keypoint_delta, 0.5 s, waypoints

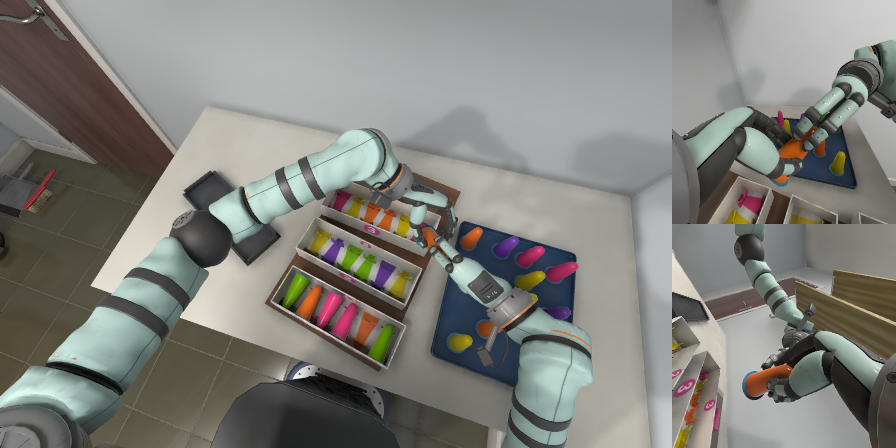R 156 506 178, -23 63 74, -64 -67 38, 17, tips 13 25 105, 18 54 106, 3 55 105. L 150 515 206, 18 76 -63, -97 3 -23, 24, tips 13 -20 104, 17 -57 105, 3 -58 105. Base. Camera 760, -4 91 42, 100 5 0

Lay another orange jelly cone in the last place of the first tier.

R500499499505504498496495503t500497500i500503500m500504500 L500499500515499505484500497t501488497i500508498m500505499 B500500500
